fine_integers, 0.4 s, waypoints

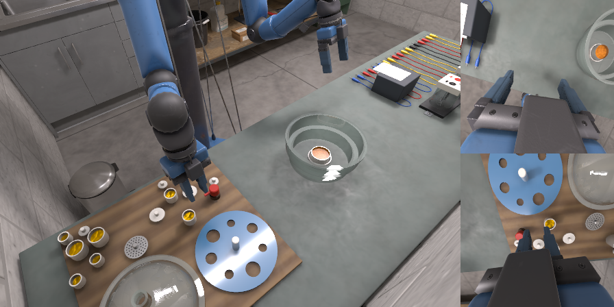R 522 -425 131, 17 -2 -99, -11 -99 0, 28. L 508 209 184, 39 0 -92, 0 -100 0, 94. Base. Camera 850 -601 663, -49 44 -75, 71 70 -5
52236,-42537,13116,31192,-1789,2613,2751,50835,20928,18383,-30788,11,-6244,9400,0,0,0

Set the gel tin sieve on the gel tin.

48019,-56491,9673,31134,-1984,2570,2751,50836,20925,18381,-30782,8,-6241,9400,8,11,2
